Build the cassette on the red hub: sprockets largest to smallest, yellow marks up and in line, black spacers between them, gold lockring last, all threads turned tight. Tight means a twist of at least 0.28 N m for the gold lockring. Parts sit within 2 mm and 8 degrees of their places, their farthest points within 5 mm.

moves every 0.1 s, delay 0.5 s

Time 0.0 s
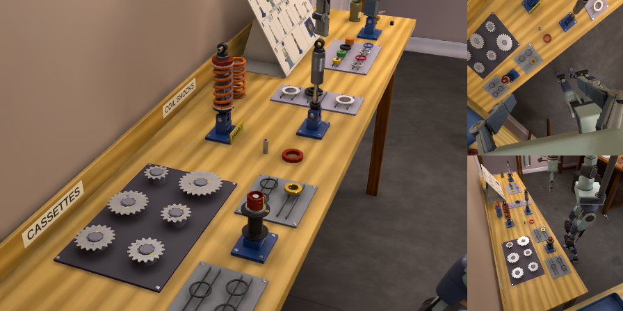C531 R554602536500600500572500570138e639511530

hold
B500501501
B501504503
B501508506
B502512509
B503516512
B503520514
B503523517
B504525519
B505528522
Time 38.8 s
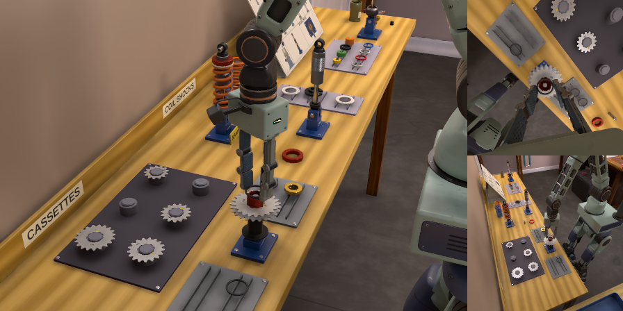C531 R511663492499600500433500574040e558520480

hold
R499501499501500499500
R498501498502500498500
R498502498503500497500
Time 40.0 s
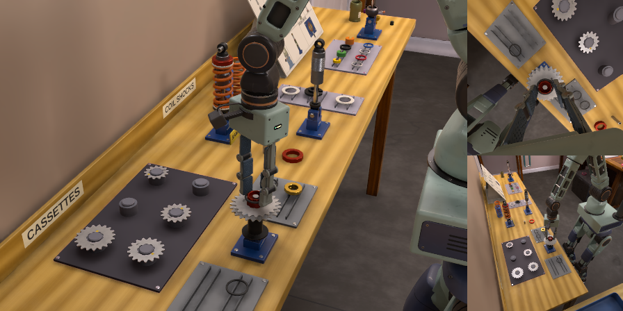C531 R511667492499600499433500574040e557522481

hold
hold
R500501500500500500510
R500501500500500500508
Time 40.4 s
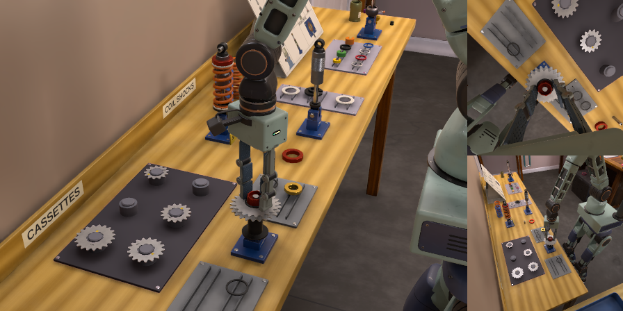C531 R511669492500600500433500575040e554523481

hold
R500501499500500500497
R500501500500500500490
R500501500
R500499500500500500540
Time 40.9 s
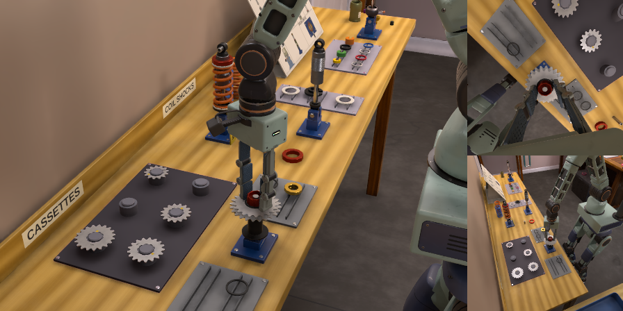C531 R511669492500600500433500575043e553523481

R500493500501500500540
R496485500501501500540
R487477499500502500540
R474479500500504500530
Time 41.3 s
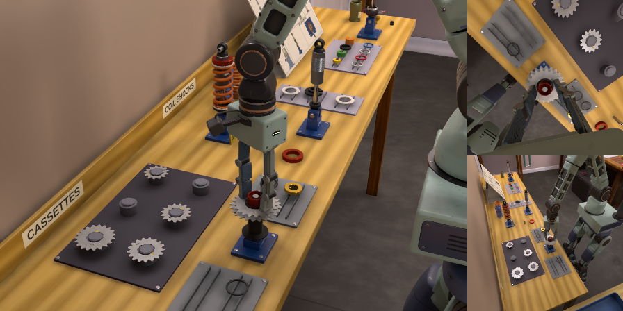C531 R511669492500600500433500575041e553523481

R459491500500506500500
R451503499500508500500
R448509499500508500500
R449510499500508500500
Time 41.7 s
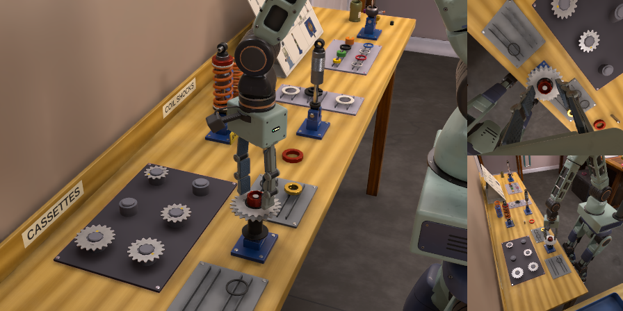C531 R510666492500600500434500575060e556522480

R449511500500508501500
R450514499500508501500
R451515499500508501500
R450516499500507501500
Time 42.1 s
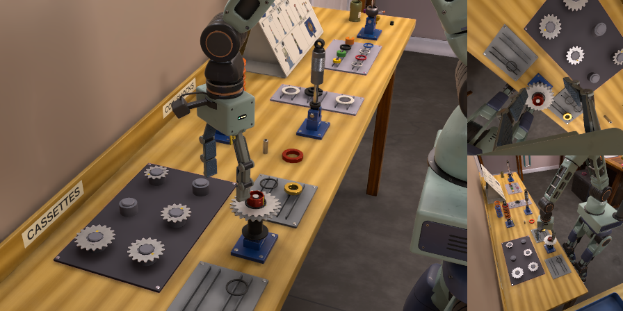C531 R494661492500600500441500581089e550525479

R451516500501507501500
R451515500501508502500
R451515499500508502500
R454517499500507501500
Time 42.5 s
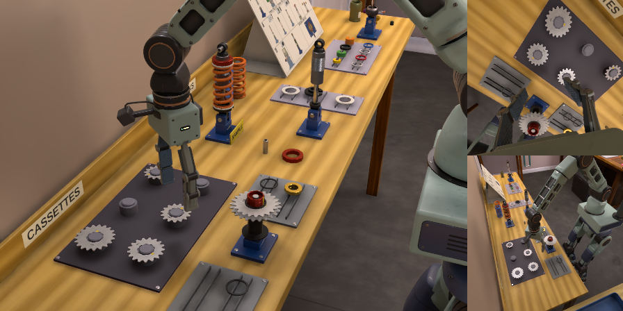C531 R472666491501600500451501587089e535537479

R461520500500506501500
R473521500500504502500
R486520501
R495514501
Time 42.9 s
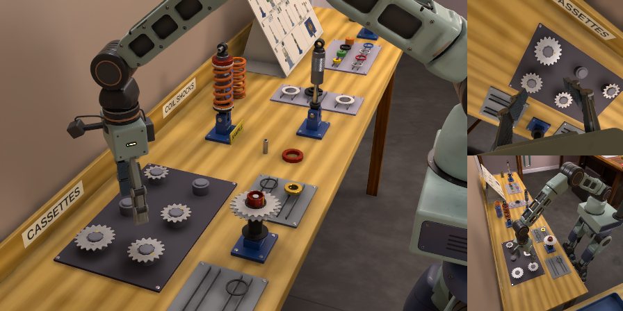C531 R450673491501600500462500592089e521555478

R498507500
hold
R500500500
hold
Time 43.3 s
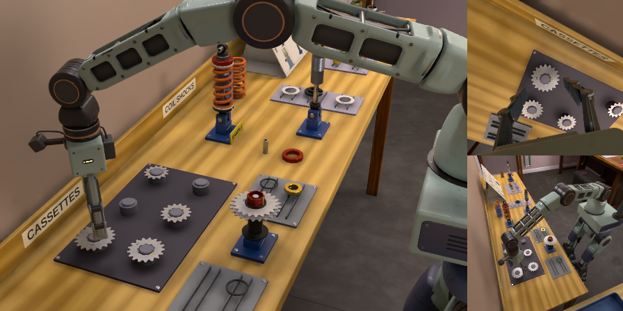C531 R433682490501600500470501596089e512577478

hold
R500505500
R500510500
R500511500
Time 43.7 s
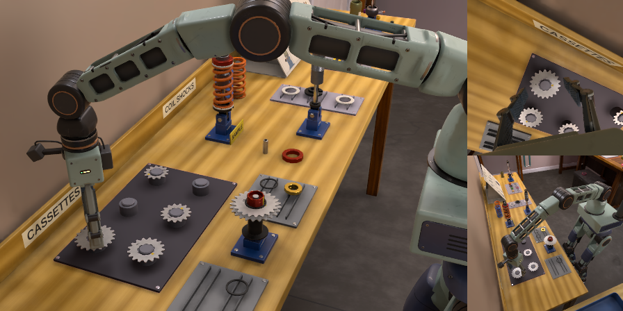C531 R432686490500600500471500596089e511580478

R499509500
R500505500
hold
hold
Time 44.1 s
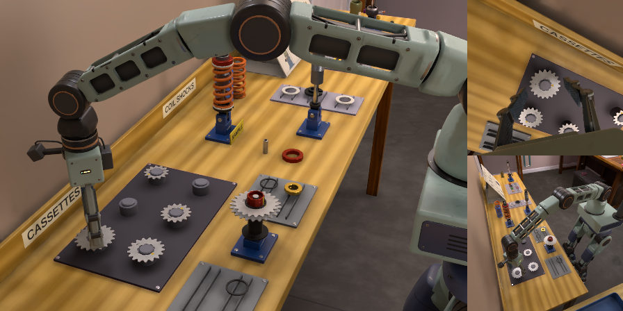C531 R432686490500600500470500596089e511580478

R500500500500500500483
hold
hold
hold
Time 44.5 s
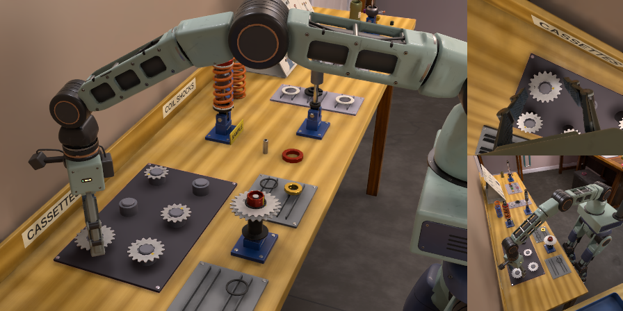C531 R432690490500600500470500596089e511583478

hold
hold
hold
hold
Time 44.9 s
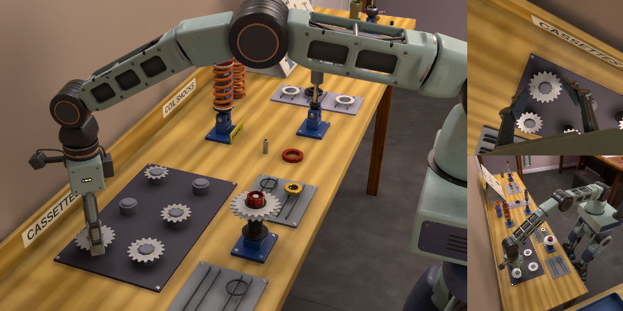C531 R432690490500600500470500596084e511583478

R500496500
R501489500500501500500
R505480500500505500500
R511474500500511500500
R524473501500520500500e511458489
R536478501500528499500e518452486
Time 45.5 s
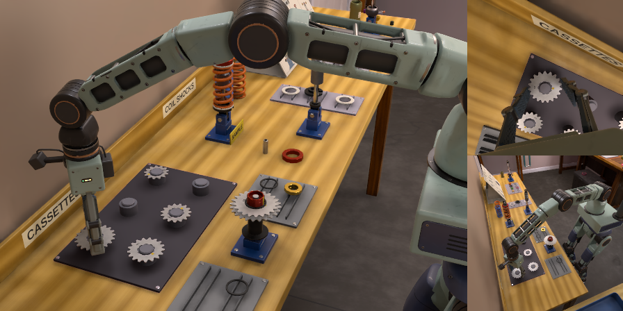C531 R432690490500600500470500596078e511583478

R543481500500532499500
R544482500500532499500
R544483501500532499500
R544483501500532499500
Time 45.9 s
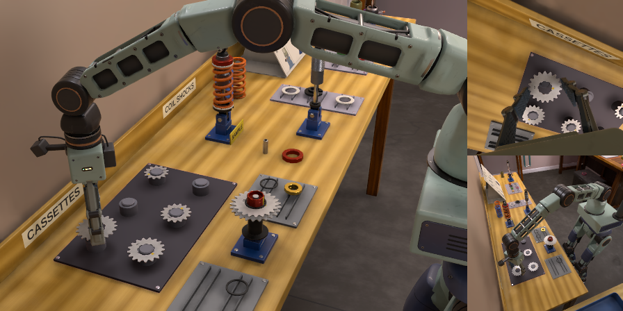C531 R434683490499600500479500598078e513574478

R544483501500532499500
R544484500500532499500
R544485500500532499500
R544486500500531499500
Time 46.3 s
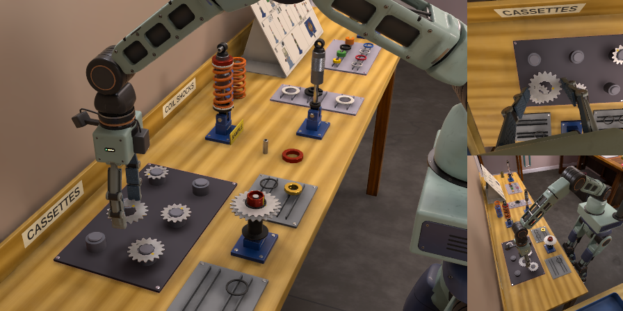C531 R452674491499600500524500597078e522553472

R545489500499531499500
R546492501499532499500
R546495501500532499500
R544498500500530499500
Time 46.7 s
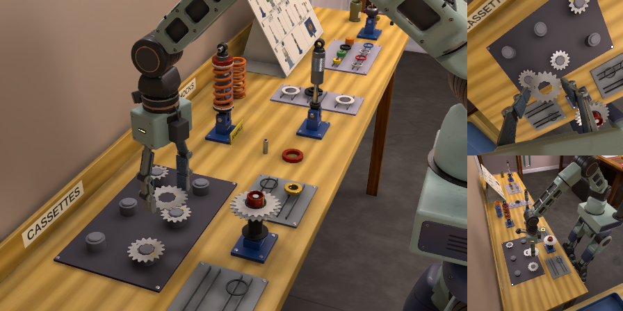C531 R471666491499600500567500574078e533538467

R539501500500523499500
R532503501500516499500
R520506501500509499500
R510510500
